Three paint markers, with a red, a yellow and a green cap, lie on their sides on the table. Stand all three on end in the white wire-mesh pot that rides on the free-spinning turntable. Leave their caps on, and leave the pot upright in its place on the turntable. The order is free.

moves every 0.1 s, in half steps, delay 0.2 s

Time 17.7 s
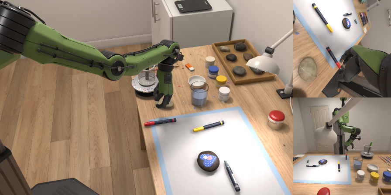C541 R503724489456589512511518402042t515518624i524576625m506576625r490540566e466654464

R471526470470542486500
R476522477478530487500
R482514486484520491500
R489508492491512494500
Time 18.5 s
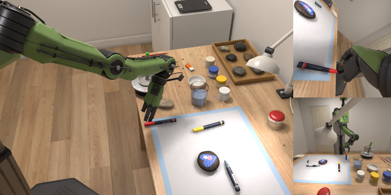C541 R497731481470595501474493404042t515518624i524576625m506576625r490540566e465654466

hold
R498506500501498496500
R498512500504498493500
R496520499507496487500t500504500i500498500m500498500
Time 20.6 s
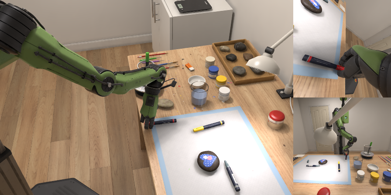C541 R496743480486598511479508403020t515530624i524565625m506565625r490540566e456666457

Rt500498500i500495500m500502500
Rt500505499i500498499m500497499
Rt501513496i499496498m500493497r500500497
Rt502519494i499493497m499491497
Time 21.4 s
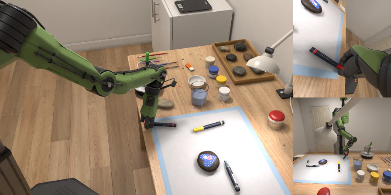C541 R496743480486598511479508403012t515534624i524560625m506562625r490540562e456666457

R500492500r500500497
R500482500498500500500
R500474500498502502500r500501497
R502470502495502507500
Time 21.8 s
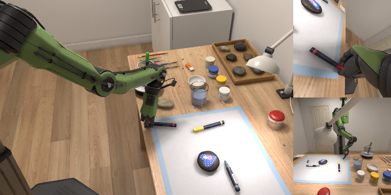C541 R496741481486598510479507403012t515534624i524560625m506562625r490541559e456666456

R504468503491502515500
R504470501489504516500r500501499
R504476501489506516500
R502480500493504515500
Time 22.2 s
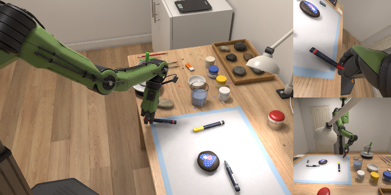C541 R496735481479598506477501403012t515534624i524560625m506562625r490541557e460662460

R500482500496502511500
R498488500
R500494500500500502500
hold
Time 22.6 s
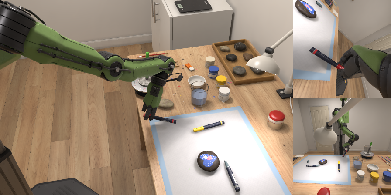C541 R496731481470595502475494403012t515534624i524560625m506562625r490542556e464655465

hold
hold
R505496507506494501500
R511490514512486502500
R522482525522474504500
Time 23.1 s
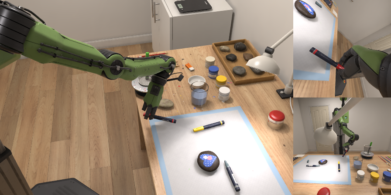C541 R496731481469595502476494403012t515534624i524560625m506562625r490542556e464655465

R530478534529462506500
R533472541536450505500
R530470543538440503500
R525470540536436501500
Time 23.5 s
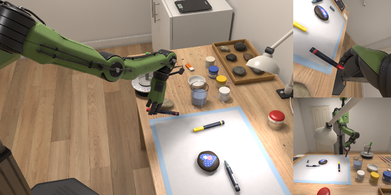C541 R502726489463592513504515401012t515534624i524560625m506562625r490542556e464657463

R523470539533434498500
R519470536532432494500
R518470534529432489500
R516468534525432485500
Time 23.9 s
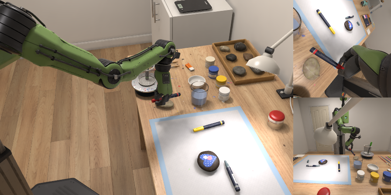C541 R507720496457589516545536418012t515534624i524560625m506562625r490542556e461662458

R514468533522432482500
R512468533521432478500
R510468533517432475500
R508468532514432472500
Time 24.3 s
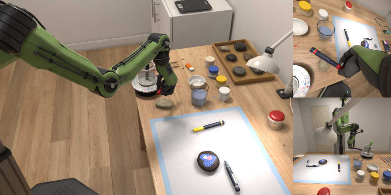C541 R511712503463592510586538466012t515534624i524560625m506562625r490542556e458666452

R506466532513434468500
R502466531509436465500
R498466530507436463500
R496466532504438460500
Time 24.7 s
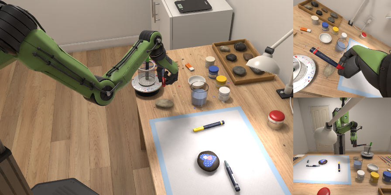C541 R514706509479598504597520511012t515534624i524560625m506562625r490542556e454670446

R493466533502440458500
R491466533501442455500
R488466530500444451500
R486466530498446449500
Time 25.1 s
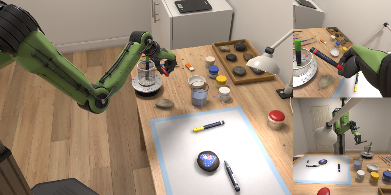C541 R514697517513599504580487559012t515534624i524560625m506562625r490542556e449674442

R484466529496450446500
R482468531495454442500
R480470531496456440500
R478468528494462436500
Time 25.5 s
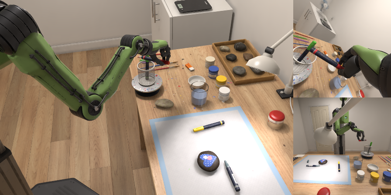C541 R513690522545589511546466582012t515534624i524560625m506562625r490542556e442678438

R476468528495466434500
R474472527493472431500
R472474527491478431500
R470474527492484429500
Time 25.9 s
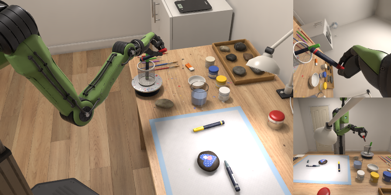C541 R509681530580554526497460592012t515534624i524560625m506562625r490542556e433681436

R469476522494490429500
R472480519494498438500
R477484514494502448500
R482488511494504460500
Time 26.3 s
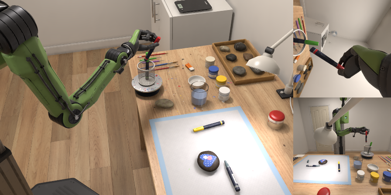C541 R504674535594515531474472592012t515534624i524560625m506562625r490542556e423682439

R488492508495504473500
R493494503499502485500
R498498502499500494500
R500500500
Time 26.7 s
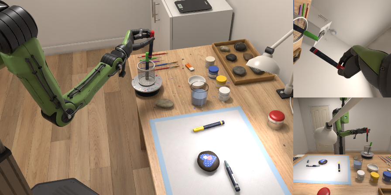C541 R500671537595491529470483594012t515534624i524560625m506562625r490542556e419683441

hold
R500500500500500500500
R500500500
hold
R498508500
R498518500498500502500
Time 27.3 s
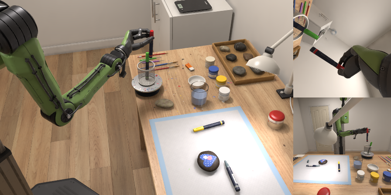C541 R500671537595490528470484594012t515534624i524560625m506562625r490542556e419683441

R496536501496500501500
R493552503496500501500
R493566503
R493574503498500502500
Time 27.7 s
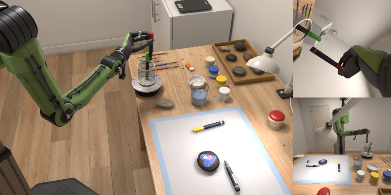C541 R499679537595491528471486595012t515534624i524560625m506562625r490542556e418683441

R493578503
R491574502
R493568503
R493560503
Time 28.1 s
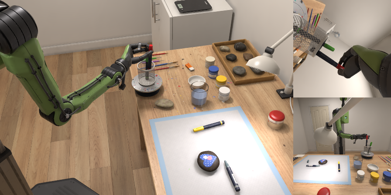C541 R498693538596492528471487595012t515534624i524560625m506562625r490542556e418682442

R495544503
R498530502
R498516500
R498508500t501512497i499494499m500494498r500501500
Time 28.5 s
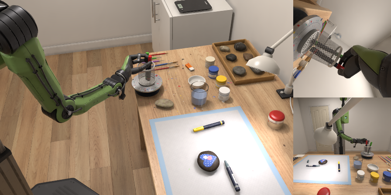C541 R497705538595492528471487595012t515534624i524560625m506562625r490542556e420682445

R500504500t500504499i500498499m500498499r500501500
Rt500499500i500501500m500501500r500499500
Rt500498500i500502500m500502500r500499500
Rt500497500i500503500m500503500
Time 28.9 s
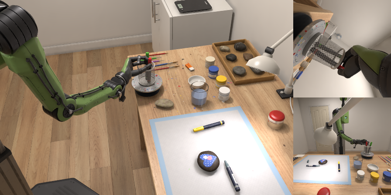C541 R497707538595492529471487595014t515533624i524561625m506562625r490543556e420682446

Rt500496500i500504500m500504500
Rt500495500i500505500m500504500r500499504
Rt500496500r500499505
Rt500497500i499503500r500500507
